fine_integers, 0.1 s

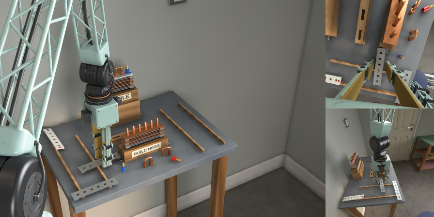R 562 -386 833, 2 2 -100, -100 -8 -2, 44. Base. Camera -597 18 1795, 74 -41 -53, -49 -87 -1
56180,-38639,83315,-22849,21149,34,4439,0,0,0

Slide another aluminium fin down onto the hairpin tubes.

56165,-38626,83301,-22913,21209,37,2241,-15,0,-1
